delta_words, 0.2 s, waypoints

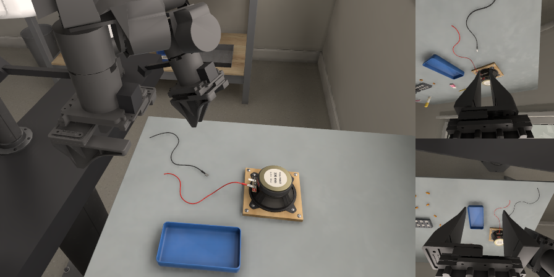R -187 340 324, -1 100 -3, 20 3 98, 75. L -35 433 479, 35 90 -27, 54 4 84, 18. Camera 1359, -1 71 70, 100 2 0

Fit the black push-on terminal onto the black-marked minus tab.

L right 9 down 27 near 22 tipnear 3 cw 5 tipright 6
